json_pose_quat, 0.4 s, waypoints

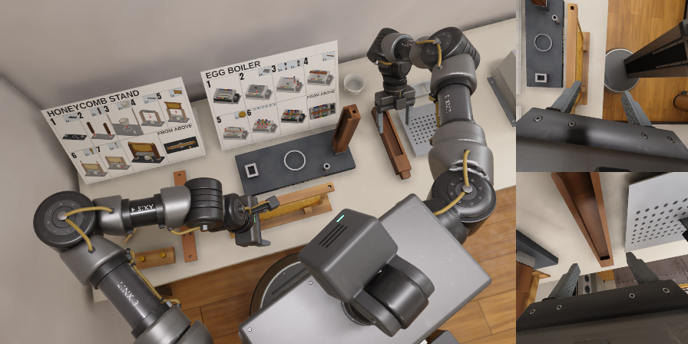R 346 -528 90, -55 22 -81, -37 -93 0, 84. L 296 23 284, -18 -32 -93, -87 50 0, 74. Base. Camera 117 111 1284, 29 -15 -95, -59 -81 -5
{"right": {"position": [0.346, -0.528, 0.090], "rotation": [0.058, -0.934, 0.177, 0.305], "gripper": 0.084}, "left": {"position": [0.296, 0.023, 0.284], "rotation": [0.162, 0.491, -0.851, 0.096], "gripper": 0.074}, "base": [0.000, 0.000, 0.000]}

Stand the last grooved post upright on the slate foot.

{"right": {"position": [0.346, -0.530, 0.020], "rotation": [0.056, -0.935, 0.173, 0.305]}}
